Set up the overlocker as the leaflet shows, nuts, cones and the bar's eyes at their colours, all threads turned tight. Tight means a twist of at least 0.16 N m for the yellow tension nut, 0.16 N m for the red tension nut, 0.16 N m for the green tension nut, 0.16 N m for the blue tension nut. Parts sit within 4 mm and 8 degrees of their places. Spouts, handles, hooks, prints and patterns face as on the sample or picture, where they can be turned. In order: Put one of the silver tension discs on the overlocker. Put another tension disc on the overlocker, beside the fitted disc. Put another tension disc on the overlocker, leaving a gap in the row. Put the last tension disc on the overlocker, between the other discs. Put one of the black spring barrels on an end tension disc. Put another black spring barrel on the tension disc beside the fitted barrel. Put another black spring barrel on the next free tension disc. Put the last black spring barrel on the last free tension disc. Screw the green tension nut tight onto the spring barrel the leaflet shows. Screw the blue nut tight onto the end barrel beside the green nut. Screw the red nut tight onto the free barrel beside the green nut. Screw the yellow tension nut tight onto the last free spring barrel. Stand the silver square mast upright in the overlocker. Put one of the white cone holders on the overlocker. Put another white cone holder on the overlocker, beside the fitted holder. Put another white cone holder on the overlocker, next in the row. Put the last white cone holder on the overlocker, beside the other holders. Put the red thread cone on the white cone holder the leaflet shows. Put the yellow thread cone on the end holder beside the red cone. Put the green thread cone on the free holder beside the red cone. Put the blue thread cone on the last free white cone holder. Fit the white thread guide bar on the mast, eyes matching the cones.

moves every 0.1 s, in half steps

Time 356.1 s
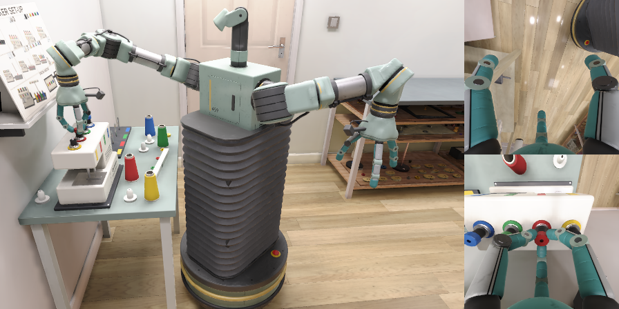C528 R375614504500600500452500412019t500483646i515509646m484509646e385555574 L596608442500600500425500566142t500582647i571459647m429459647e528564441

R500496504500642500500e516474494
R500496504498642500500e508488494
R500496504498640500500e500502496
R500496504500640500500e500504494
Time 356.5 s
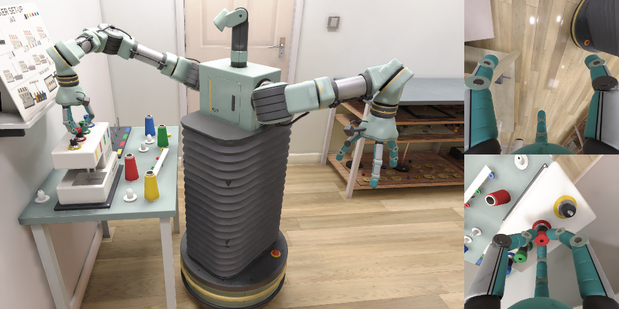C528 R375614504500600500404500474019t500483646i515509647m484509646e386551574 L596608442500600500425500566142t500582647i571459647m429459647e528564441

R500496504500640500500e502500492
R500496504500634500500
R500496504500598500500
R500496504500554500500
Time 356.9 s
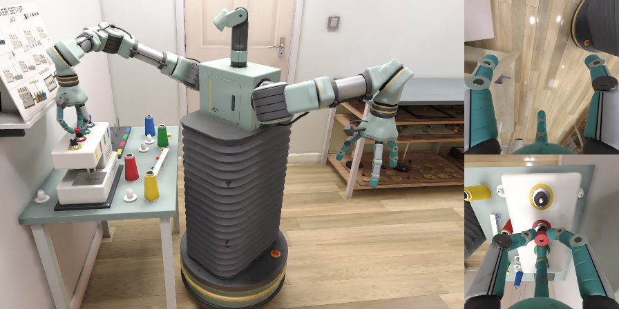C528 R375614504500600500411500545019t500483647i515508647m485509646e387550574 L596608442500600500425500566142t500582647i571459647m429459647e528564441

R500496504500520500500
hold
hold
hold
Rt500507497i491495495m507495496
